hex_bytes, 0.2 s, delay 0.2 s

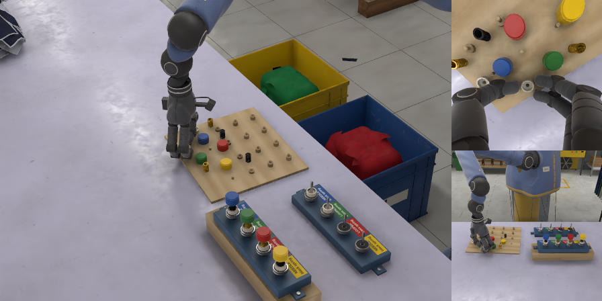R -154 1210 1535, 2 100 -1, -23 0 -97, 25, tips 0 -24 159, 15 23 160, -15 23 161. Base. Camera 2124, -3 62 78, 100 4 0

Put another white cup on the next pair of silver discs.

7F77FB802800800800E9380084C8008007BF8018007AC801800800800
